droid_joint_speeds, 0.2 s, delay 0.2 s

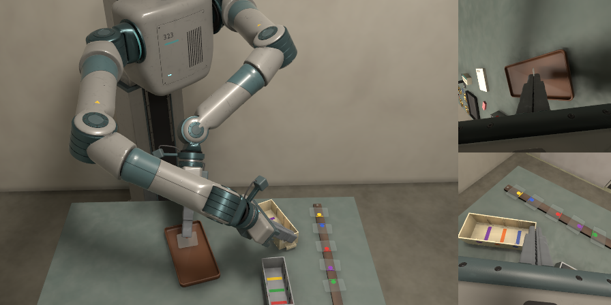R joints 90 40 -106 69 -42 48 -67, 776 -196 35, 20 68 -71, 96 -29 0, 1. L joints 98 -20 -112 76 -116 44 -9, 592 -379 40, 42 -48 -77, -68 39 -62, 0. Torso joints 654. Camera 1381 -924 1000, -60 53 -60, 67 74 -2

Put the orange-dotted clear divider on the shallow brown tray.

[0.01, 0.00, 0.00, 0.00, 0.00, 0.00, 0.01, 1.00, -0.04, 0.02, 0.06, 0.00, -0.03, 0.06, -0.04, 0.89, -0.006]
